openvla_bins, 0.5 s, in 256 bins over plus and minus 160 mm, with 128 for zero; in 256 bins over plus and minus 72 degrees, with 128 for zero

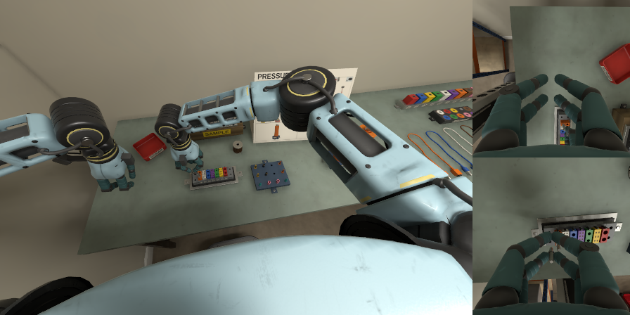R -161 29 579, 0 53 85, 100 -8 6, 0, tips 19 -6 131, 19 7 131, -19 10 131, -19 -10 131. L -320 62 447, -25 54 80, -16 -84 52, 9, tips 19 12 131, 19 -12 131, -19 -13 131, -19 12 131. Base. Head -11 58. Camera 615, 0 -52 -85

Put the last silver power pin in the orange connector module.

134 132 146 128 128 128 0 128 128 128 128 128 128 128 128 128 128 128 128 128 128 128 128 128 128 19 128 128 128 128 128 128 128 128 128 128 128 128 128 128 128 128 128
